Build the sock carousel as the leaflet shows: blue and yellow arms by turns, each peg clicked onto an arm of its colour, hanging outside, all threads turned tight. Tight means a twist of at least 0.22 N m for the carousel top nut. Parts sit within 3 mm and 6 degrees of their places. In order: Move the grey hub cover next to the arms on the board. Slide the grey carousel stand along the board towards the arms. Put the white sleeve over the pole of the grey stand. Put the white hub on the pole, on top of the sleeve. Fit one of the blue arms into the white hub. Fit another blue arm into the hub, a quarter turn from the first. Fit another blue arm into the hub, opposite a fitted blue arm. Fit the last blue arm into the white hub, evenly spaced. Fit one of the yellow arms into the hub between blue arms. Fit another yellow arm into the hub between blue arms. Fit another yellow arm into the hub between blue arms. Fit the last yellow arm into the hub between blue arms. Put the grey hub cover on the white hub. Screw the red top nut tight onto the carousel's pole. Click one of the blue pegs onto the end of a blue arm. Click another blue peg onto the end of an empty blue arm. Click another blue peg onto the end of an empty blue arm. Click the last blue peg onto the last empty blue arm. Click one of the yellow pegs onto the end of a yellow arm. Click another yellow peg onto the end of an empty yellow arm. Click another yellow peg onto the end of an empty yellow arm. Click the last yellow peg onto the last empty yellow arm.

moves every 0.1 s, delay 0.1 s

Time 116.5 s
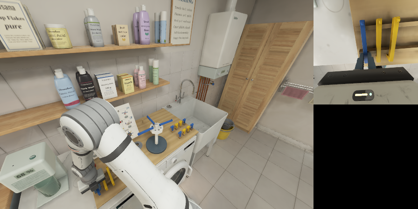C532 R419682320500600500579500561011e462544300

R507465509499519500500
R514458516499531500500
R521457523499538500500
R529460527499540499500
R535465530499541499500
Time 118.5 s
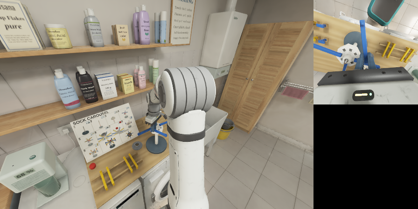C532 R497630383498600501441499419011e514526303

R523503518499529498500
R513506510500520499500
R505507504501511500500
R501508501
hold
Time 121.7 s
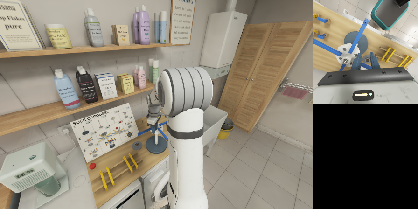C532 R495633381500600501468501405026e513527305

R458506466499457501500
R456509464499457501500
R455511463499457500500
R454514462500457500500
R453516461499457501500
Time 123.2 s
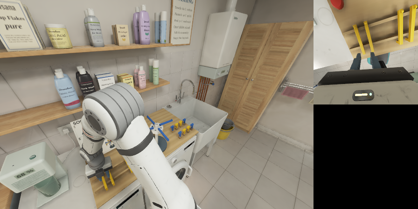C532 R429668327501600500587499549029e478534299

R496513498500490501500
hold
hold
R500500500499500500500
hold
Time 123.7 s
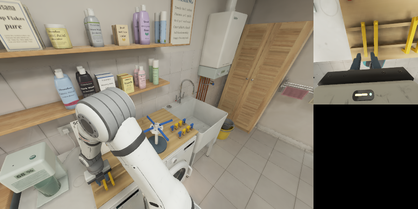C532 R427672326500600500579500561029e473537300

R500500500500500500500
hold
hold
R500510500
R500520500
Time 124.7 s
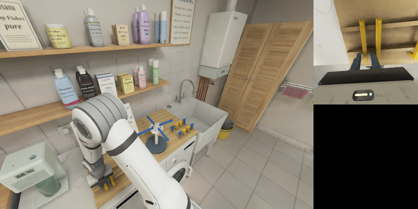C532 R427682326500600500579500561029e466543304

R500500500500500500471
hold
hold
hold
hold
hold
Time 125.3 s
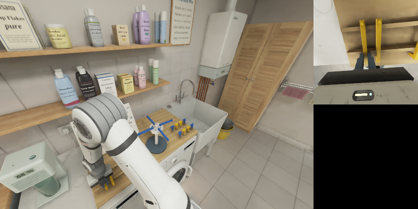C532 R427682326500600500579500561011e466543304

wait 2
R501489501500498500500
R502476503500493500500
R506461509500480500500
R510452516500468499500
R517449523499463498500
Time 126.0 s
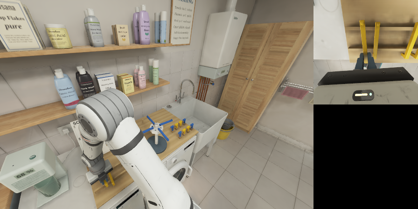C532 R428673328500600500569500572011e473538302

R523450528499461498500
R528453531500461499500
R532458533501462499500
R536464535501464499500
R539468537500465499500
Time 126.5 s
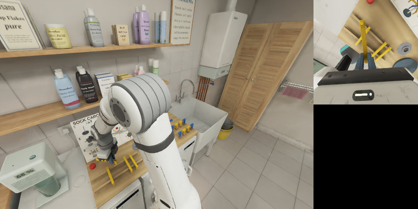C532 R441647343501600500505500600011e493528297

R542473539500466499500
R545477539501467499500
R546482540501468499500
R547486540501469499500
R549491540500470499500
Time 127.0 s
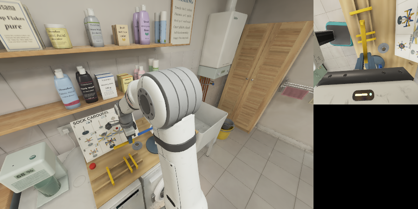C532 R464632364501600501445500583011e505525297

R550495539500470500500
R549500537500469500500
R546504534500470500500
R536507527500476500500
R525508519500482499500
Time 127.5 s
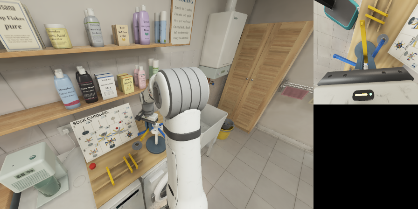C532 R490630383500600500408500540011e512527305

R513509509500490499500
R504509503
hold
hold
hold
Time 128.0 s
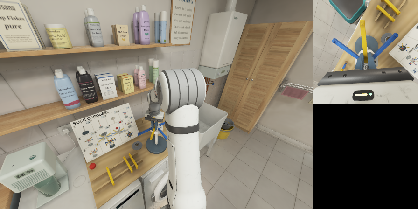C532 R496634388500600500403500524011e513528310

R500506500499500500500
R500512500498500501500
R500516501
R500516500
R500510499
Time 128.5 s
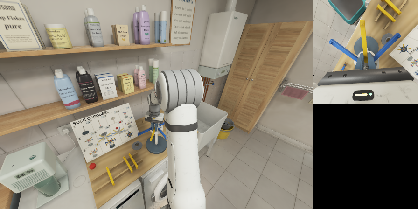C532 R496638389499600498403500524011e512530313

hold
R501502499
hold
hold
R500502500499500500515
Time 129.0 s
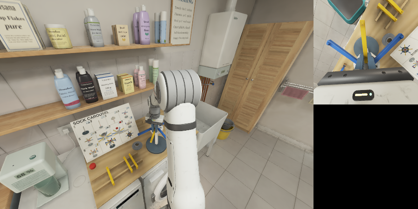C532 R497640389499600499403500524011e512530314

hold
hold
R500501500500500500500
hold
R500499499
hold
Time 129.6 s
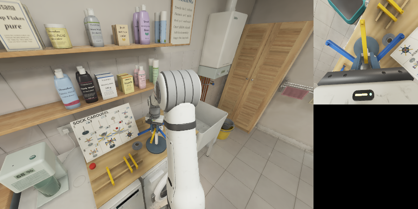C532 R496641389499600499403500524026e512530314

hold
R500490500
R500481500500502500500
R497482497500512500500
R492488493500524500500
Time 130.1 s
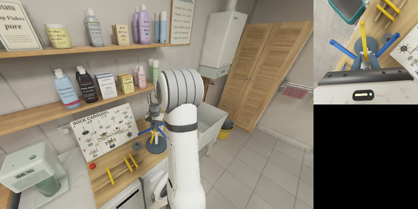C532 R496636388499600499404500527026e513529312

R482493485501533500500
R472496476501538499503
R464501468500539499500
R459507464500537500500
R457511461500535500500
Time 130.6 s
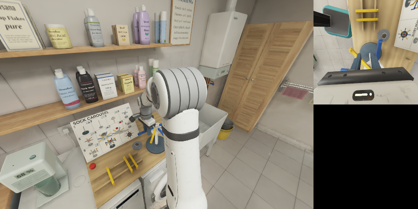C532 R483634377500600500440500580029e510526304

R455514459500534500500
R454518459500534501500
R455522459500533501500
R457525460499533501500
R457528461499533501500
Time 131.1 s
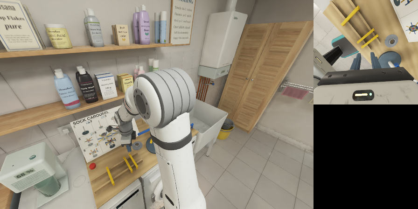C532 R459644355501600501499499600029e503526298

R459532462499534501500
R461536464500535501500
R467541469500536501500
R473543474500536501500
R482537482499530501500
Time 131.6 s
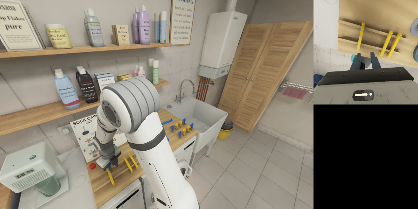C532 R439663336501600501561499580029e486531300

R491526490499521501500
R497514496500511501500
hold
hold
hold
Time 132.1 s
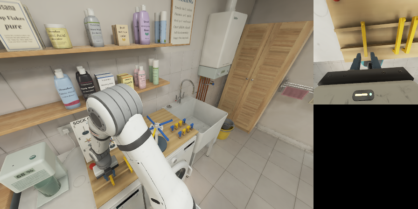C532 R435672332500600500579500561029e477536303

R500510501
R500520500
R499523500
R500520500
R501512500
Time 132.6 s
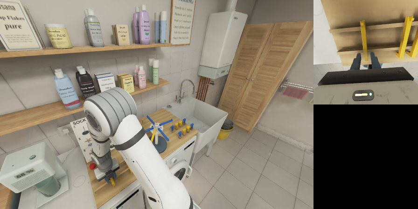C532 R435680332500600500579500561029e472540306

hold
hold
R500499500500500500471
hold
hold
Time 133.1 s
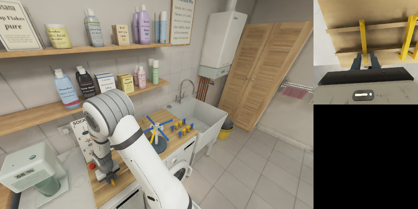C532 R435682332500600500579500561023e470542308

hold
hold
hold
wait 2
R500490501
R502478503500499500500
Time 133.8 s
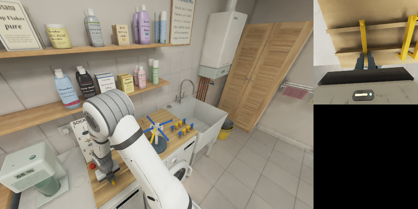C532 R435682332500600500579500561011e470542308

R508464510500496500500
R514455518500493500500
R518452525500492500500
R521452529500491500500
R524454532501490500500
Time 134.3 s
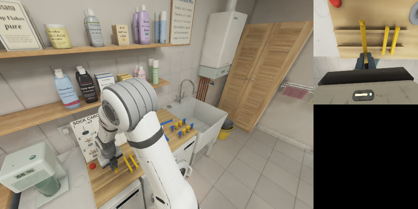C532 R441660341499600500572501569011e485532302

R526457534501489500500
R528461537500489499500
R530465540500489499500
R532470542501488499500
R534473543501487500500
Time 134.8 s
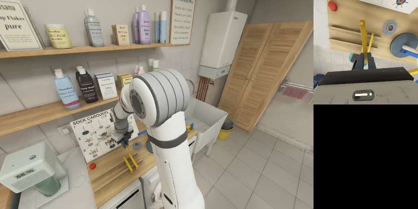C532 R456638361499600500556501583011e501527299

R534478545500487500500
R535482547500488499500
R536488548500488499500
R536493548501488499500
R534500547501490499500
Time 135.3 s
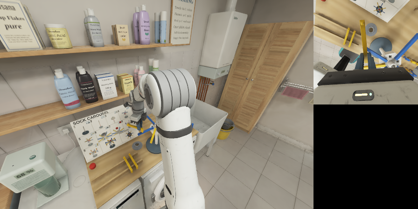C532 R475628385498600499535501594011e506528307

R530506544501491499500
R522511534500494499500
R514512522500497499500
R506511510
R501509503
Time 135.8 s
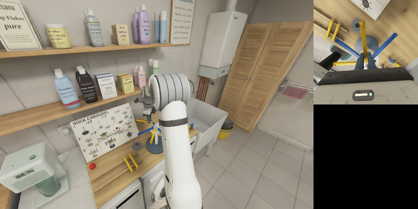C532 R487632403500600499524501597011e508534321

R500506500
hold
hold
hold
R500505499
R500511499
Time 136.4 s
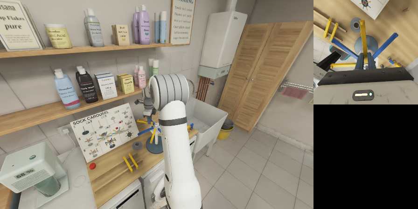C532 R487634404500600500524500597011e508535323

R500515500
R500515500
R500510500
hold
hold
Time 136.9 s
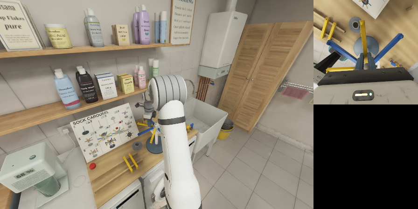C532 R487640404500600500524500597011e507537325

hold
R500501500500500501515
hold
hold
hold
hold
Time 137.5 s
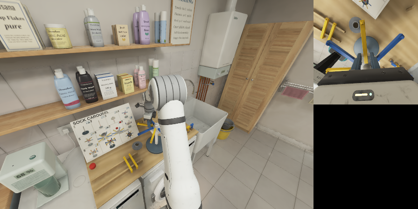C532 R487641404499600500524500597026e507537326

hold
R500490500
R500481497
R498479485500503499500
R494483472500506499503
R490490458500512500500
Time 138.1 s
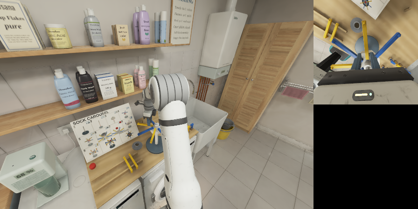C532 R487634401500600500526500597026e508534321

R487499449500519500500
R485512448500522500500
R483524452499521500500
R482534458499519500500
R481539463500518500500
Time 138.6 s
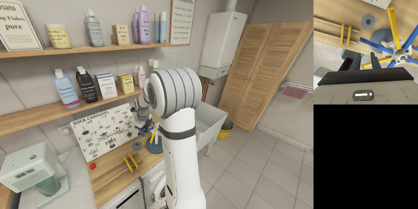C531 R480637376500600500556500583029e508527305

R481544468500515501500
R481546473500512501500
R481547479499510501500
R483543483499508500500
R487533488500506500500
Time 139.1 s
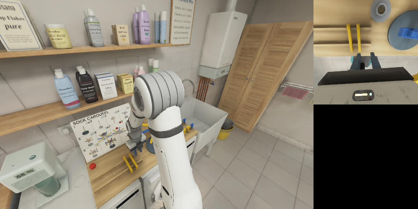C532 R470661360500600500576500565029e499531310

R491522492
R496511496500501501500
hold
hold
hold
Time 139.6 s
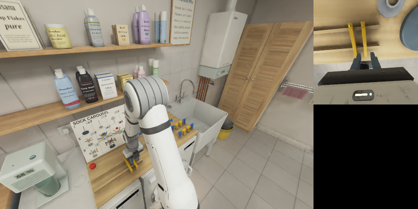C532 R466672356500600500579500561029e492535315

R500510500
R499520500
R499524501
R500520500
R501512499
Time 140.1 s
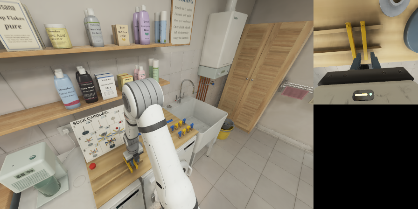C532 R465679356500600500579500561029e489539320

hold
hold
R500499500500500500471
hold
hold
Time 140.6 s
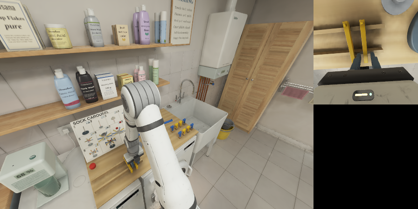C532 R465682356500600500579500561028e488540322

hold
hold
hold
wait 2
R499488501
R498474501500501500500
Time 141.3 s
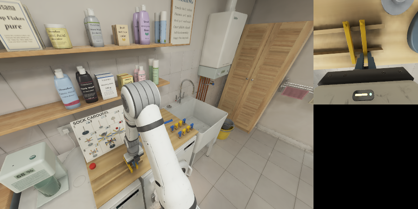C532 R465682356500600500579500561011e488540322

R497458503501503500500
R496447507501505501500
R498440512501507501500
R502439516501508500500
R507441522500509500500
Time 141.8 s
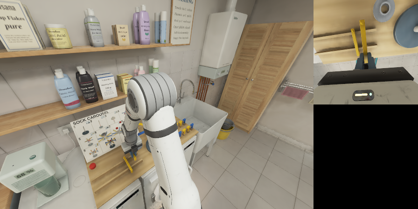C532 R464659359499600502583500555011e498530308

R511444527500511500500
R517448532501512500500
R521452536501513500500
R526457541500514500500
R530464545500515500500
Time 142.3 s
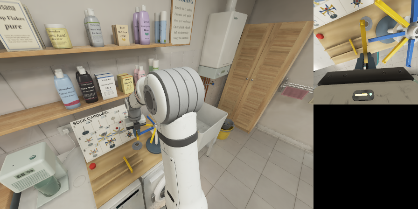C532 R471629374498600503593500537011e508525300

R534473547500516500500
R537481548500517499500
R539494549500519499500
R539506548500520499500
R535522540499520500500
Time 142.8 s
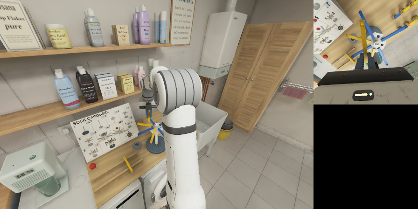C532 R489615399499600503600500506011e511529312

R529534529499518500500
R518536516499514500500
R508530506499509500500
R502521500500504500500
R501512499
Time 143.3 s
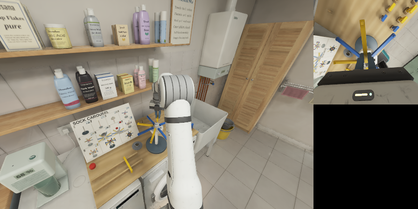C532 R502630413500600500597500477011e513537328

R500506499
hold
hold
R500499500
hold
hold
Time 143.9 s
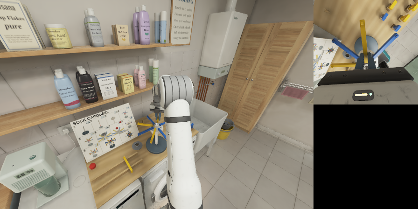C532 R502634413500600500597500476011e513538329

R500505499500501500500
R500511499
R500515500
R500515500
R500510500
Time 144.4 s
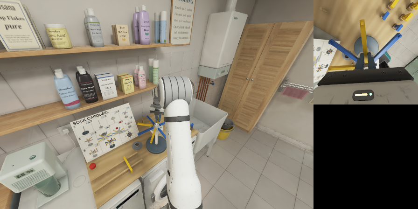C532 R502639413500600500597500476011e513539330

hold
R500501499501500500500
hold
R500501500
R500501500500500500515
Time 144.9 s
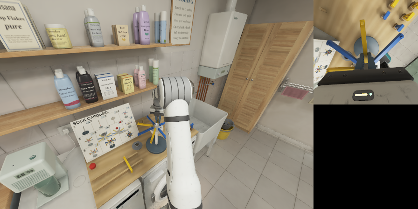C532 R502640413500600500597500476011e513539331

hold
hold
hold
hold
hold
R500489500
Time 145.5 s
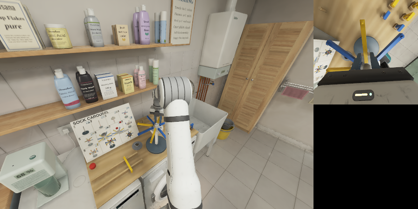C532 R502640412500600500597500476026e513539331

R498477498500499500500
R492467488500496500500
R484465476500492500503
R476477461500488500500
R470492451500486500500
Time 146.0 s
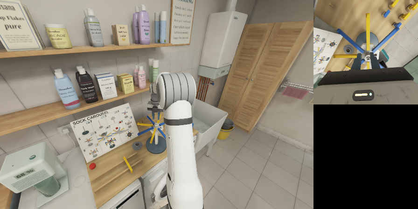C532 R497627405500600501599500484027e513534323

R468508448500485500500
R469519449500485500500
R470527451499484500500
R470532454499484500500
R470536456499484500500
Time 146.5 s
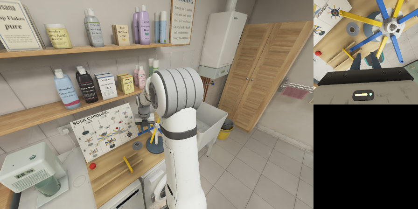C532 R481635378500600501599500513029e509527306

R471539459500484500500
R472543462500483501500
R472545465499482501500
R473546469499482500500
R475545474500482500500
